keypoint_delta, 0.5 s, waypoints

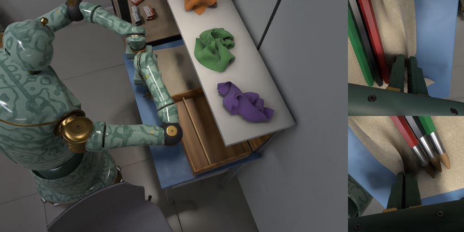R -110 1131 617, -1 100 0, 100 1 -6, 2. L -151 1131 747, 0 100 0, -100 0 6, 7. Base. Camera 1144, 0 92 40, 100 0 0

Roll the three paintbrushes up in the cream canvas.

R503493500494500501503500500 L499494500512500501498499502 B500500500
